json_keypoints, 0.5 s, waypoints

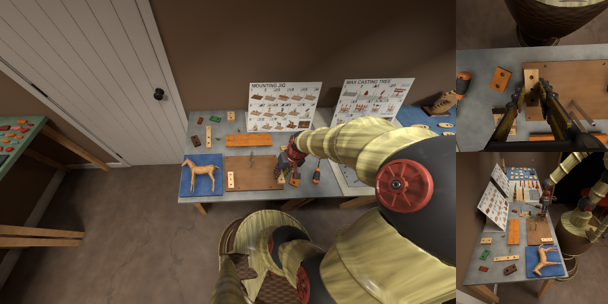R 347 -76 90, 0 -1 -100, -4 100 -1, 29. Base. Head 0 58. Camera 42 191 802, 52 0 -85, 0 -100 0
{"arm": {"points": [347.0, -74.6, 210.2, 347.8, -100.1, 90.4, 345.8, -51.2, 90.0]}, "base": [0.0, 0.0, 0.000], "head": [-0.003, 1.020]}

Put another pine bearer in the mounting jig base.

{"arm": {"points": [347.6, -73.9, 199.2, 348.5, -94.8, 79.3, 346.9, -55.1, 79.0]}, "base": [0.0, 0.1, 0.000]}
